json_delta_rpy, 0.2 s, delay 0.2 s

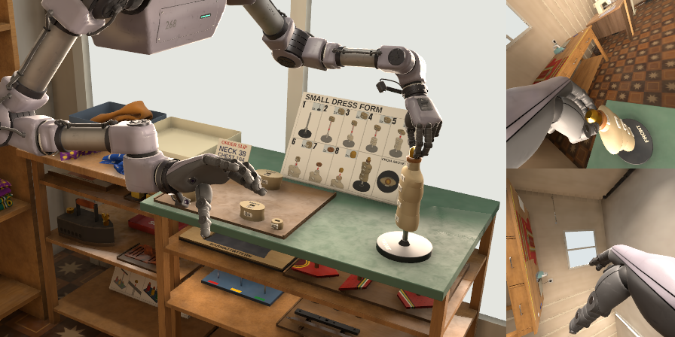R 381 -297 401, 80 -52 -32, 58 49 65, 96, tips 15 -12 123, 26 105 124, 5 106 125, -16 106 122, -40 102 103. L 460 452 287, 1 0 -100, -71 70 -1, 18, tips 13 -32 123, 22 -66 126, 5 -63 125, -12 -43 56, -28 -40 51. Base. Camera 937 -1163 896, -47 80 -38, 86 52 2

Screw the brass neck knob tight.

{"left": {"rotation": {"roll": 0.0, "pitch": -0.2, "yaw": -6.9}, "grip": 0.03}}
